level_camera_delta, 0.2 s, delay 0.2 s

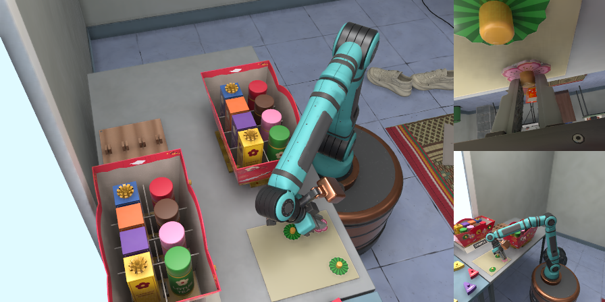R 281 1171 699, 67 72 19, -27 0 96, 15. Base. Camera 1188, 0 77 64, 100 -1 0

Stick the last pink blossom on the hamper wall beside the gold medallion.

R500440502498500507499 B500500500
